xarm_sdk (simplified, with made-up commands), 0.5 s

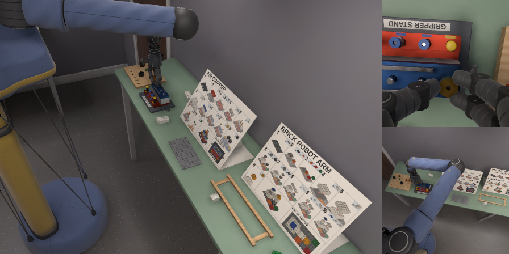R 680 -183 99, 0 0 -100, 30 96 0, 13, tips 0 -18 176, 15 18 178, -15 17 178. Base. Camera -207 -1364 1004, 54 54 -65, 73 -69 4
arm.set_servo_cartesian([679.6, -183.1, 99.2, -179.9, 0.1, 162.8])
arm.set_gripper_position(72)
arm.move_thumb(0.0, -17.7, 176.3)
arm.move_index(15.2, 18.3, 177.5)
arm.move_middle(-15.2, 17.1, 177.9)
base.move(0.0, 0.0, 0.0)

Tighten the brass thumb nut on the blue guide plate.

arm.set_servo_cartesian([675.8, -180.7, 100.7, -180.1, 0.7, 107.9])
arm.set_gripper_position(0)
arm.move_thumb(0.0, -3.5, 170.4)
arm.move_index(15.2, 7.4, 174.0)
arm.move_middle(-15.2, 6.9, 174.2)
